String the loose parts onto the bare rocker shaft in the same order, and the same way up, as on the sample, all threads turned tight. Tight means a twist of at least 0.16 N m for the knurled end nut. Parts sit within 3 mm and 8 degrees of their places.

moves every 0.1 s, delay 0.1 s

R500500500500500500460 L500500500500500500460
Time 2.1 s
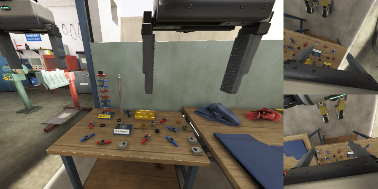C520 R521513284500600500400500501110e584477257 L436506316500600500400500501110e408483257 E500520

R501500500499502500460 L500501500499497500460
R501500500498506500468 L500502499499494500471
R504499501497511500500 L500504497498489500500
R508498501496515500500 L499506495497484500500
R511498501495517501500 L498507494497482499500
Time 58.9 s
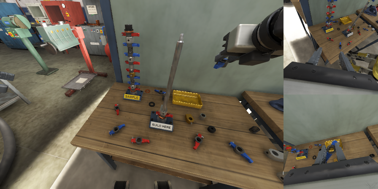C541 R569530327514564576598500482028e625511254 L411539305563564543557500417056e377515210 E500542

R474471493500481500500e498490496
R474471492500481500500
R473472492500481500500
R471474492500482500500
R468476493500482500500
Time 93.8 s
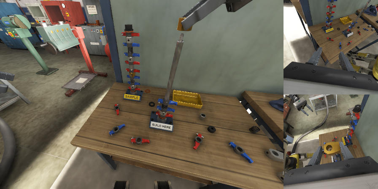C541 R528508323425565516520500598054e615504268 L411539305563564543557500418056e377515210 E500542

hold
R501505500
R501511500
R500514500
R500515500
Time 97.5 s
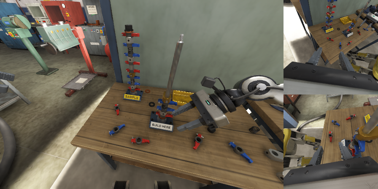C541 R530577296425566499498500600051e629530253 L411539306563564543557500417056e377515210 E500542

R455521495500503501500
R456522498
R458526502500501501500
R464532504
R472535504500500501500
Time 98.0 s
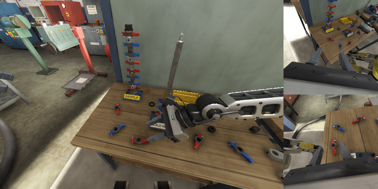C541 R506590293424565501501500600051e614529279 L411539305563564543557500418056e377515210 E500542

R482530504
R490521504e489516509
R496511503
hold
hold
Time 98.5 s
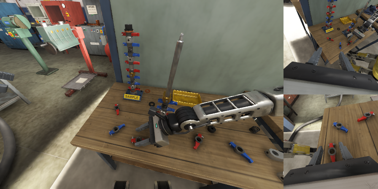C541 R497603295424565501501500600051e605538288 L411539305563564543557500418056e377515210 E500542

hold
R500508499
R501516499500501500500
R501518499
R500515500
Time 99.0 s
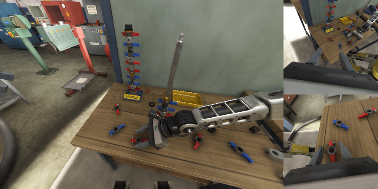C541 R498607295424565501502500600051e605541288 L411539305563564543557500417056e377515210 E500542

R500508500
R500502500
R500500500500501500500
R500500500500501500460
R500500500500500500460
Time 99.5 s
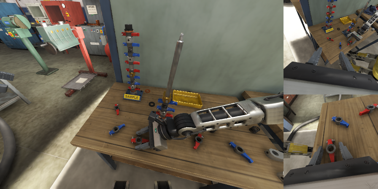C541 R497610295424564502503500600051e605545287 L411539305563564543557500417056e377515210 E500542

R500500500500500500460
R500500500500500500490
R500498500500500500490
R500489500500500500490
R501477500e503483500
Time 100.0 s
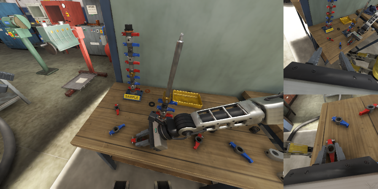C541 R498610295424564502503500600028e605545287 L411539305563564543557500417056e377515210 E500542

R502464501e505473499
R503454501500501500500e507466497
R504449502e509462493
R506449502500501500500e509465489
R508450503500501500500
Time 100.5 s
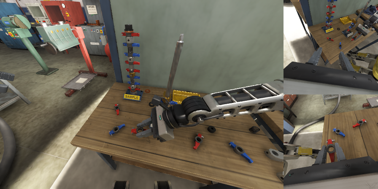C541 R499587295424565503504500600028e608530285 L411539305563564543557500417056e377515210 E500542

R511450504500502501500
R513450506500502501500
R514452506500502500500
R515452507500502500500
R516452507500503500500
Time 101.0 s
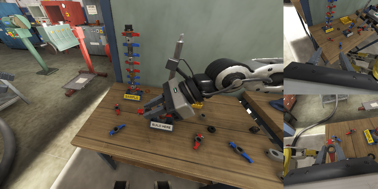C541 R506560298424565506508500600028e616519275 L411539305563564543556500417056e377515210 E500542

R516452507500503500500e508488483
R516452507500503500500e506488485
R516452507500503500500e504489487
R516452507500503501500e503490489
R516451507500503501500e501490492
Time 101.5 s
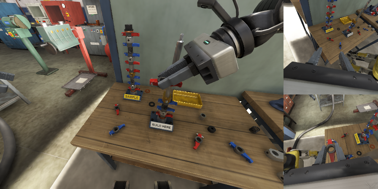C541 R515533301424565511513499599028e620513266 L411539305563564543556500417056e377515210 E500542

R517452509499503500500e498487495
R517455513499503500500
R516458519500503500500
R514472530500503500500
R511486538501503500500
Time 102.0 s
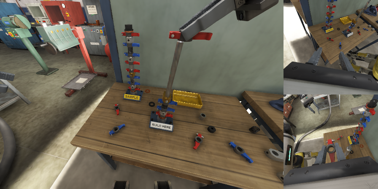C541 R525509309425564514519500598028e619507264 L411539305563564543557500417056e377515211 E500542

R507498534
R503503523500501500500
R501504512
R500502504
hold
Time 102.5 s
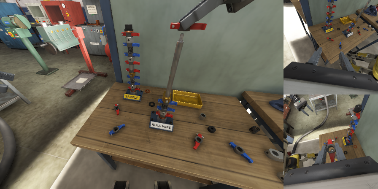C541 R528508322425564516521500598028e615506269 L411539305563564543557500418056e377515210 E500542

hold
R500506499
R500512499
R501515500
R500516500
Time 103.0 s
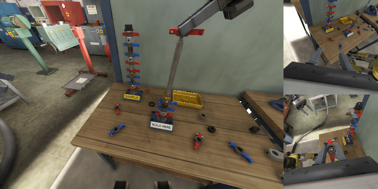C541 R527512322425564516521500598028e616507269 L411539305563564543557500417056e377515210 E500542

R500520500e505506496
R500526500e506508495
R501535500e508513495
R501543500
R500545500
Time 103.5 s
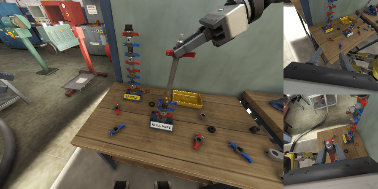C541 R527527322425564516521500598028e619513267 L411539305563564543556500417056e377515210 E500542

R500546500500501500500
R500546500
R501545500
R501544500e503512498
R500541500e502509499
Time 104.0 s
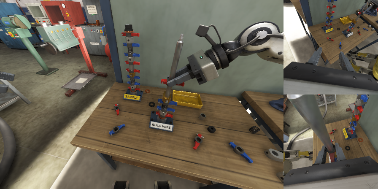C541 R527552322425564517522500598028e623522266 L411539305563564543556500417056e377515210 E500542

R500531500
R501520500500500500518
R501510500
R500503500
hold
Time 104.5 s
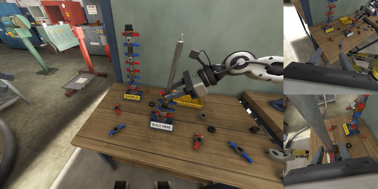C541 R528565322425564517522500598046e623526266 L411539305563564543557500418056e377515210 E500542

hold
hold
R508493498
R518485496500500500503
R529479495500501500500
R537478495500503500500
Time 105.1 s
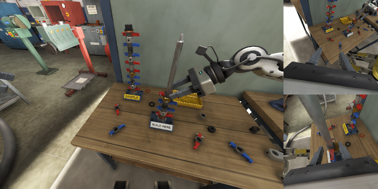C541 R533561321425564517522500598049e625526262 L411539305563564543556500417056e377515210 E500542

R544491496500505500500
R546507499500507500500
R544521502500509500500
R541529504500510500500
R540533505499510500500
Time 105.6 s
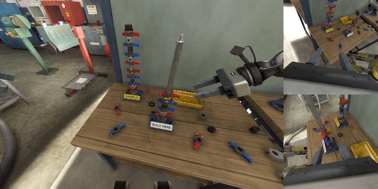C541 R556562320428564527535500594049e631530244 L411539305563564543556500417056e377515210 E500542

R540534505499510499500
R540533505500511499500
R539534505500511500500
R536536506500510500500
R530539507500508499500
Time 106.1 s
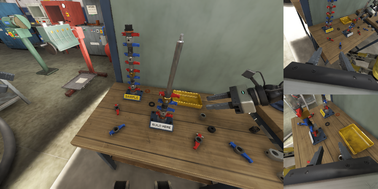C541 R578581322434564540552500585049e632534232 L411539305563564543556500417056e377515211 E500542

R518543509500507499500
R507543510500506500500
R499534508
R496522506500502500500
R497510503
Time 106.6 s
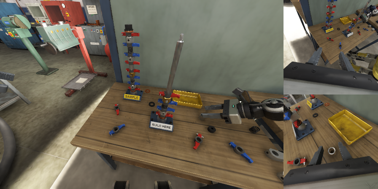C541 R584601326439564546560500580049e632535237 L411539305563564543557500418056e377515210 E500542

hold
R500500500
R500500500
R500501500
R500508498
R501515497
R501517498
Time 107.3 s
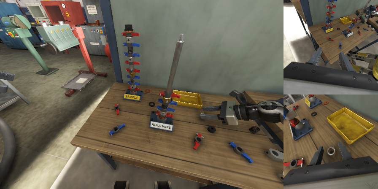C541 R584604327439564547561500579049e632536239 L411539305563564543557500418056e377515210 E500542

R500515499
R500509500
hold
hold
R500500500500500499460
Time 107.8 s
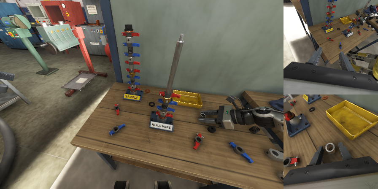C541 R584610326439564547561500579049e631537241 L411539305563564543557500417056e377515210 E500542

R500500500500500499460
R500500500500500500468
hold
R500497500
R499488500
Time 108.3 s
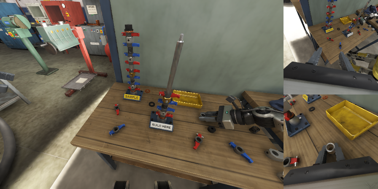C541 R584610326440564547561500579025e631537241 L411539305563564543557500417056e377515210 E500542

R499475500
R498461499
R495452499
R492448499500499500500
R490448499
